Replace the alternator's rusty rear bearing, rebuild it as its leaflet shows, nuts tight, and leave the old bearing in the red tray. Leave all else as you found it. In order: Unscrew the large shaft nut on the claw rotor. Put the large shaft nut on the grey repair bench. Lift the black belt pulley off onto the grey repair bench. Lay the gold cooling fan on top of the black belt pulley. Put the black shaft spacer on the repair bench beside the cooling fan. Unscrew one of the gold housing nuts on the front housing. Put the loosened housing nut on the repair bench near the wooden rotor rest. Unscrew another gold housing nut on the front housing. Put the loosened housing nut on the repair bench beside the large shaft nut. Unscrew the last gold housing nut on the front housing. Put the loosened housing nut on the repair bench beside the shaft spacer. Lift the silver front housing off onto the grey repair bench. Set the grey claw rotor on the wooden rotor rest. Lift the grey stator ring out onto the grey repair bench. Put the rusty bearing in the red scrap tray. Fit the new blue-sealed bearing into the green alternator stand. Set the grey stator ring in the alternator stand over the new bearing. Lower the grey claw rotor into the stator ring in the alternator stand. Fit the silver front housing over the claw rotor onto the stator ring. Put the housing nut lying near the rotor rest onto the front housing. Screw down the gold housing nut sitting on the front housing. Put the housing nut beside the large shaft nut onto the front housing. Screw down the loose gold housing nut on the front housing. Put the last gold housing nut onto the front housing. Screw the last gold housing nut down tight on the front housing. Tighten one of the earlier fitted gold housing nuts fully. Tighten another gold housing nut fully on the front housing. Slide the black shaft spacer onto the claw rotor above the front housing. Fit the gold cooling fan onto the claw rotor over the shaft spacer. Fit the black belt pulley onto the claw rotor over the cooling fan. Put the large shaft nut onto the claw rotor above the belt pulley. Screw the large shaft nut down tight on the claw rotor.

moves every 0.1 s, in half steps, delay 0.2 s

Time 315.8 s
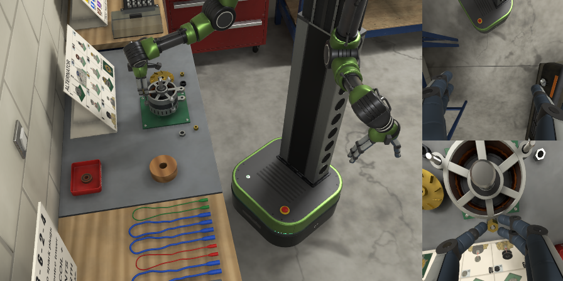C550 R424828597502600495531494405020t500481646i512519647m488517646e505756620 L623798480500600500600500505126t500575645i512426647m488426647e605761564

R501498502501358502500
R501498502500360503500
R498498501500364503500
R498498501500376503500t500505500i500495500m500495500
R496498501500414503500t500506500i500494500
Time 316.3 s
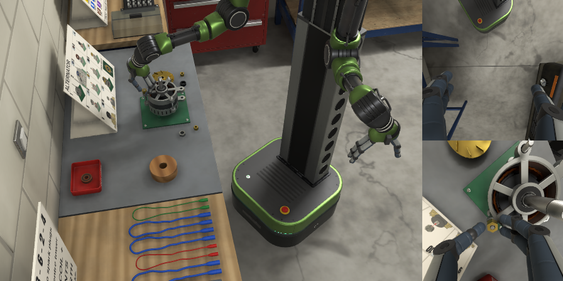C550 R424828597506600499597494479023t500479646i512520647m488519647e516760627 L623798480500600500600500505126t500575645i512426647m488426647e605761563

Rt500506500i500494500m500494500
R498498501500484503500t500506500i500494500m500494500
R501498502498502501500t500506500i500497500m500494500
R502498503500540500500t500503499i500496499m500497499
R502500503500582500500t500508496i500492497m500494497
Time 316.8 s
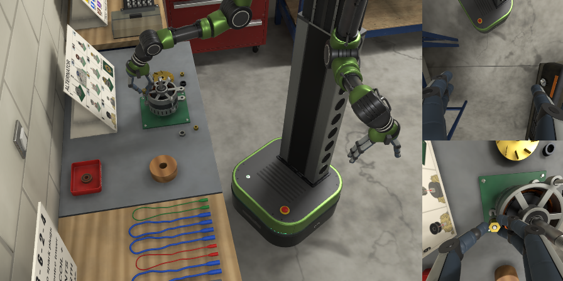C550 R423828597505600501599495516011t500486646i512515648m488513648e518761629 L623798480500600500600500505126t500575645i512426647m488426647e605761563

R503500505500614500500t500511495i500491496m500492496
R502500506500632500500t500512494
R503498505501640502500t500513494i500491496m500492497
R503498505503642500500t500514493m500492496
R505498504503642500500i500490496m500491496
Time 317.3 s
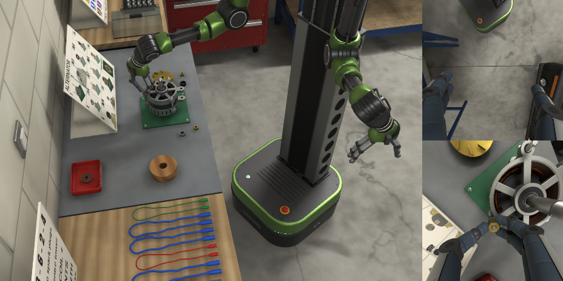C550 R423828597505600496582494443009t500486645i512513647m488511646e513759625 L623798480500600500600500505126t500575645i512426647m488426647e605761563

R505498504503642500500
R507496503502642499500i500489496
R506496501502640499500t500511495i500491496m500493497
R506496501502604499500t500505498i500496499m500497499
R504496502502558499500t500499500i500501500m500501500
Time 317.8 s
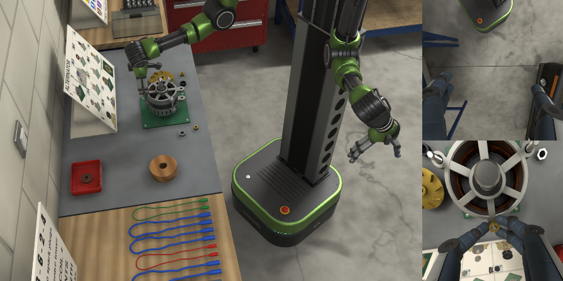C550 R424828598499600494492494400008t500487645i512513647m488511646e500754619 L623798480500600500600500505126t500575645i512426647m488426647e605761564

Rt500498500i500502500m500502500
R503498500t500497500i500503500m500503500
R503498500t500496500i500504500m500503500
Rt500496500i500504500m500505500
hold
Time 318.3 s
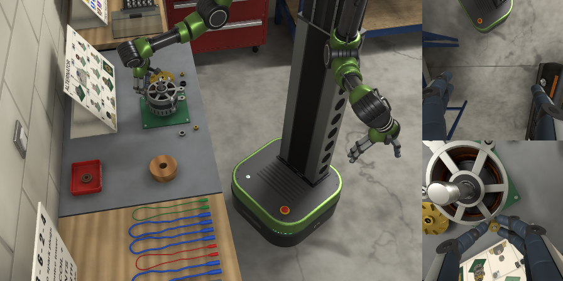C550 R424828598499600495467495406015t500483645i512516647m488515646e496752618 L623798480500600500600500505126t500575645i512426647m488426647e605761564

hold
R500498500500462500500t500499500m500502500
R499498498500422500500
R500498500500392500500
R498498501501384502500
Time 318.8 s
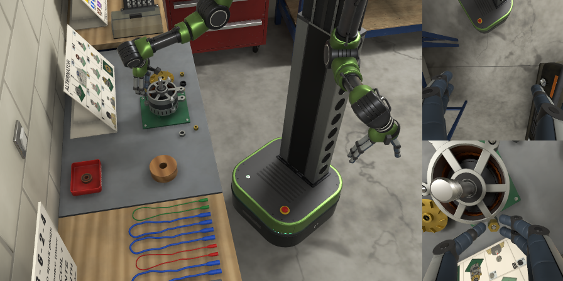C550 R424828597500600495485495401022t500480645i512519647m488519646e498753618 L623798480500600500600500505126t500575645i512426647m488426647e605761563

R500498503501382502500
R500498500501380502500
R500498500500380500500
R500500500498386501500t500503501i500495500m500496500
R500500503500420503500t500504501i500494500m500495500
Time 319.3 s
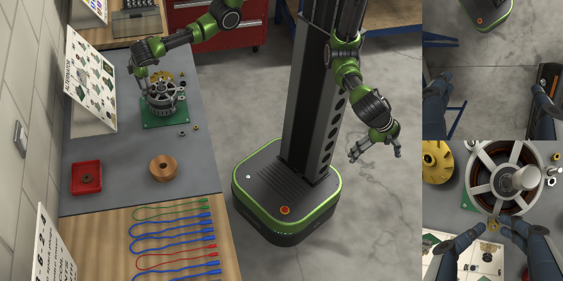C550 R423828597504600496566495425022t500480645i512519647m488519646e510758623 L623798480500600500600500505126t500575645i512426647m488426647e605761563

R498498504500456503500t500504500
R500498503500486503500t500506500i500494500m500495500
R501498502500498500500t500506500i500499500m500495500
Rt500505500i500499499m500495500
R501498502500508500500t500501500i500497499m500499500
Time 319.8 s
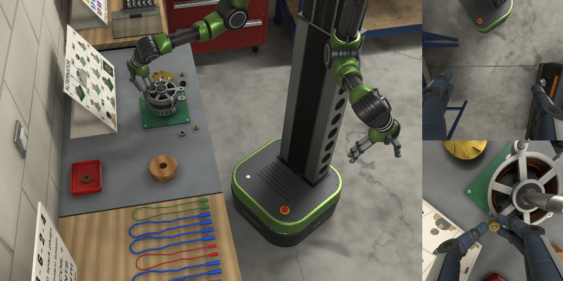C550 R423828597504600498588495452010t500486646i512514648m488513647e514759626 L623798480500600500600500505126t500575645i512426647m488426647e605761563

R502500503500544500500t500506497i500492497m500496498
R504500502500588500500t500511495i500488496m500493497
R504500502500620500500i500490496
R504498502500634500500m500493497
R504498502500638500500t500512495i500491497m500492497
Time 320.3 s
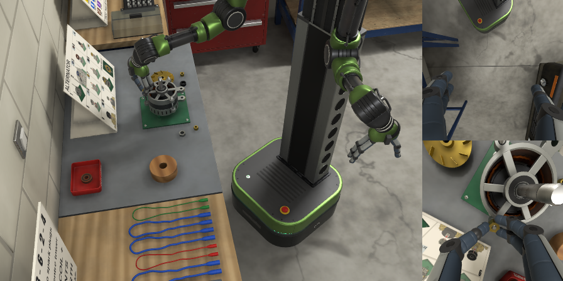C550 R423828597503600496562495422007t500488645i512512646m488511646e510758623 L623798480500600500600500505126t500575645i512426647m488426647e605761563

R506498501502638499500t500513494
R504498499502638499500t500514493i500490496m500491496
R504498499502630499500t500510495i500492497m500493497
R503496500502592499500t500503499i500498499m500498499
R503498500500542497500t500499501i500501500m500501500
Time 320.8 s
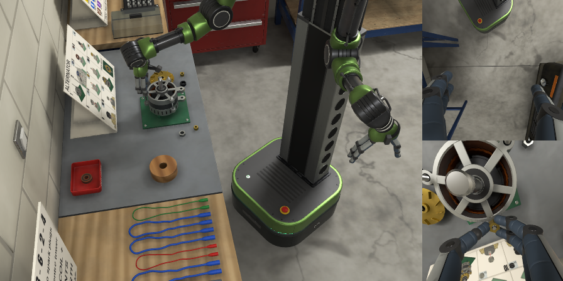C550 R424828598498600495468494405006t500488645i512511646m488511646e497752618 L623798480500600500600500505126t500575645i512426647m488426647e605761563

R500498500499472498500t500498501i500502500m500502500
R499498498499416498500t500496500i500503500m500504500
R497500500500378500500t500496500i500504500m500505500
R498500501500362500500t500494500i500506500m500507501
R498500501501358502500t500494500
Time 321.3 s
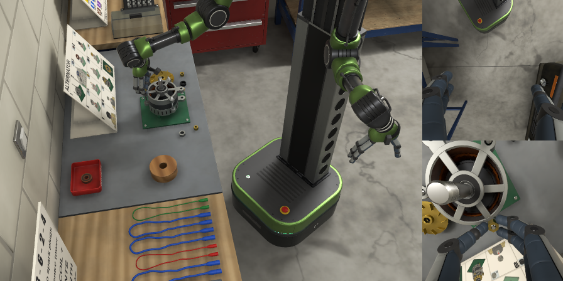C550 R424828597500600495486495401015t500483646i512515647m488515646e498753618 L623798480500600500600500505126t500575645i512426647m488426647e605761563

R501498502501358502500m500503501
R501498502501358502500t500499500m500501500
R501498502500358503500t500501500
R500498500500358503500
R500498500500366503500t500504500i500495500m500495500
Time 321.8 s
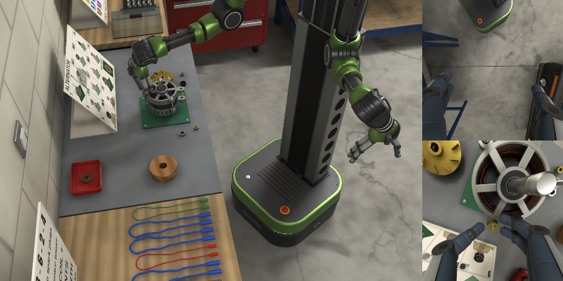C550 R424828597505600497579494439024t500478646i512519647m488520647e512759624 L623798480500600500600500505126t500575645i512426647m488426647e605761563

R497496500500406503500t500505500
R497498502500450503500t500505500i500495500m500495500
Rt500505500i500494500m500494500
R500500503498502501500t500505500i500499500m500494500
R501498502500542500500t500505500m500494500
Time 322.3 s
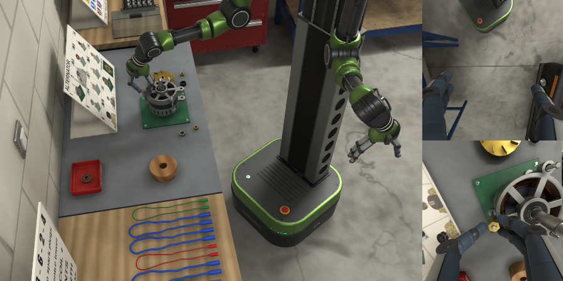C550 R423828597505600500600495496013t500484646i512515647m488514647e517760628 L623798480500600500600500505126t500575645i512426647m488426647e605761563

R502498503500586500500t500501499i500497499m500498499
R502498503500620500500t500505497i500493497m500495497
R503500505501636502500t500511495i500489496m500492496
R502498506501640502500t500515493i500488496m500491496
R503498505503642500500
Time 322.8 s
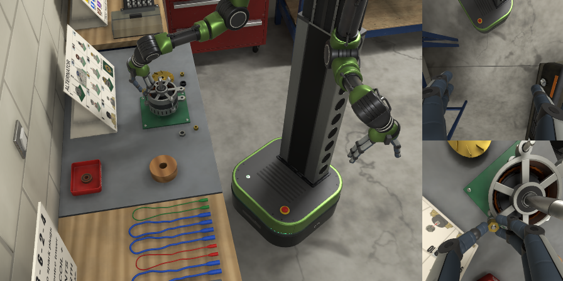C550 R423828597505600496581494441008t500486645i512513646m488510646e513759625 L623798480500600500600500505126t500575645i512426647m488426647e605761563

R505496504503642500500
R504496502502642499500
R506496501502642499500i500491496m500491496
R506496501502636499500t500511496i500493497m500493497
R506496501502600499500t500504499i500497499m500497499
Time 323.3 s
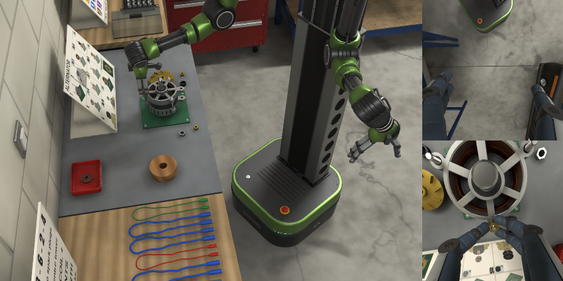C550 R424828598499600494490494401006t500487645i512511646m488510646e499753619 L623798480500600500600500505126t500575645i512426647m488426647e605761564

Rt500499500i500501500m500501500
Rt500497500i500501500m500502500
R503498500t500496500i500502500m500503500
Rt500496500i500503500m500504500
Rt500495500i500506499m500507500
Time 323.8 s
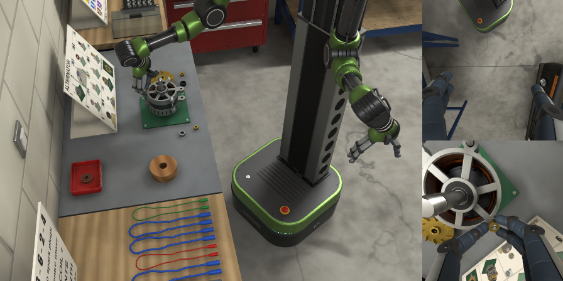C550 R424828597498600496449495414011t500485645i512514647m488512646e494751618 L623798480500600500600500505126t500575645i512426647m488426647e605761564

Rm500508500
Rt500498501m500505500
R500498500500480500500t500499501i500501500m500502500
R498498501498436501500t500499501
R497500500498394501500
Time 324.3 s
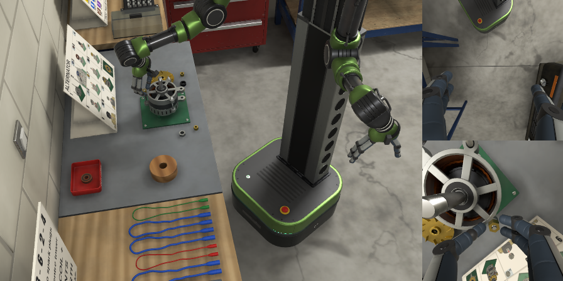C550 R424828597498600496451495413022t500480645i512520646m488520646e494751617 L623798480500600500600500505126t500575645i512426647m488426647e605761564

R498500501500368500500
R500500500501360502500t500499500
R500498503501358502500
R500498503501358502500
R500498500501358502500
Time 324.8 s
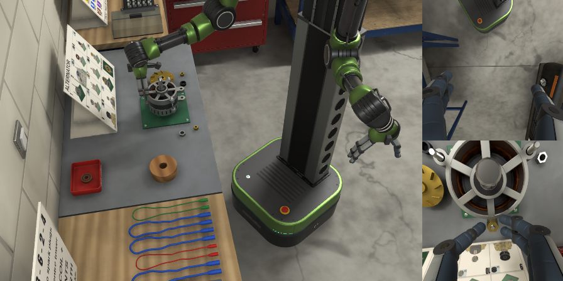C550 R423828597503600495536494407023t500479645i512519646m488520646e505756621 L623798480500600500600500505126t500575645i512426647m488426647e605761563

R500498500500360503500
R500498500500362503500
R498498501500380503500t500505500i500496500m500495500
R498498501501420504500
R497496502t500505500i500496500
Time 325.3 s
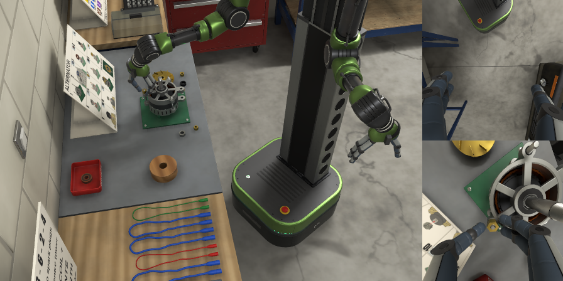C550 R424828597506600499598494482022t500480645i512519646m488519646e516760627 L623798480500600500600500505126t500575645i512426647m488426647e605761563

Rt500505500i500496500m500495500
R501498502498500501500t500505500i500496500m500495500
Rt500505500i500501500m500495500
R501500502500518500500t500501500i500499500m500499500
R502500503499556498500t500505498i500496499m500497499
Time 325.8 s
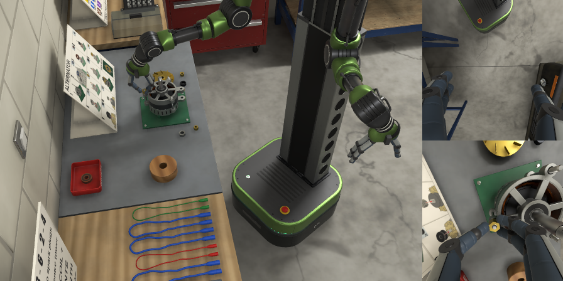C550 R423828597504600500600496498010t500487646i512515647m488513647e518760628 L623798480500600500600500505126t500575645i512426647m488426647e605761563

R502500503499596498500t500509495i500492497m500494497
R503500505500624500500t500510495i500492497m500493497
R503498505503638500500t500511495i500492497
R505498504503642500500t500512495i500492497m500493497
R505496504503644500500t500513495i500491497m500492497
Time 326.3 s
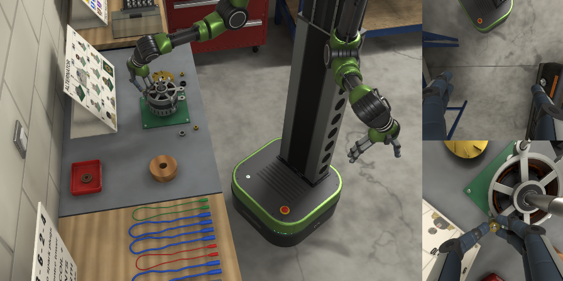C550 R423828597504600496578494438007t500488645i512513646m488511646e512759624 L623798480500600500600500505126t500575645i512426647m488426647e605761563

R506496501503642500500
R506496501502642499500
R504496499502642499500
R504496499502628499500t500508496i500495498m500495498
R504496499502586499500t500502499i500499499m500499499
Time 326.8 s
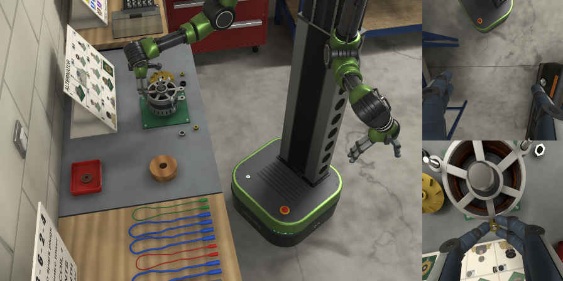C550 R424828598499600495485495401007t500488645i512513646m488511646e499753618 L623798480500600500600500505126t500575645i512426647m488426647e605761563

R504498499499532498500t500499500i500501500m500501500
R500498500499468498500t500498500i500502500m500503500
R499498498499420498500t500497500i500503500m500504500
R499498498500392500500t500494500i500505500m500506500
R500498500500380500500t500494500i500505500m500505500
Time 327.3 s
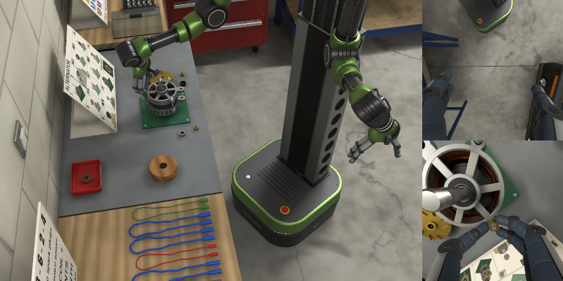C550 R424828597498600495470495405012t500485645i512515646m488514646e496752618 L623798480500600500600500505126t500575645i512426647m488426647e605761563

R498498501500378500500t500494500i500503500
R500498503501390502500t500503501i500496501m500497501
R501498504501426502500t500504501i500496501
Ri500496500
Rt500506500i500494500m500495500
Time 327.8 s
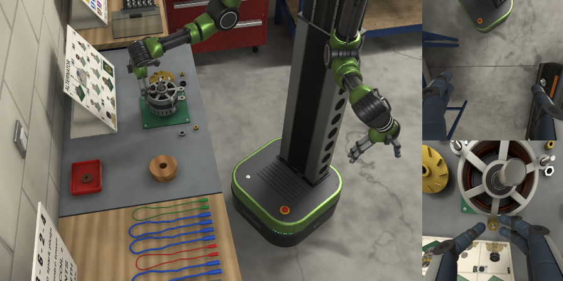C550 R423828597503600496547495412017t500482646i512517647m488516647e507757621 L623798480500600500600500505126t500575645i512426647m488426647e605761563

R501500502500508500500t500506500i500494500m500494500
R503500500500548500500t500506500i500499500m500494500
R503500500500586500500t500503499i500497499m500498499
R504500502500612500500t500508496i500493497m500495497
R504500502500620500500t500513493i500489495m500492495
